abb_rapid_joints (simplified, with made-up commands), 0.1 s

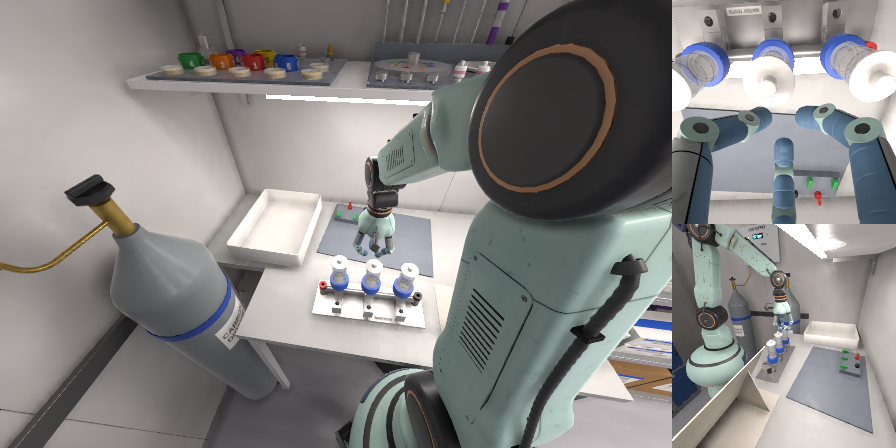R joints 19 4 124 2 47 -41, 350 -118 229, 2 0 -100, 94 35 1, 24, tips 0 -20 146, 18 10 146, -17 10 146. Torso joints 318. Base. Camera 38 171 724, 63 -35 -69, -48 -87 0
MoveAbsJ [18.9,4.1,123.5,2.0,47.4,-40.5], v10, fine, tool0;
g_MoveTo 24.2;
Set_thumb [0.0,-20.3,146.1];
Set_index [17.8,9.6,146.4];
Set_middle [-17.1,9.8,145.9];
Set_torso [318.0];
Set_base [0.0,0.0,0.0];

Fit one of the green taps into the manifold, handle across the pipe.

MoveAbsJ [17.9,12.0,114.7,1.0,47.6,-31.0], v400, fine, tool0;
g_MoveTo 26.1;
Set_thumb [0.0,-20.6,146.3];
Set_index [18.0,10.4,146.7];
Set_middle [-17.8,10.0,146.2];
Set_base [0.1,-0.1,0.0];
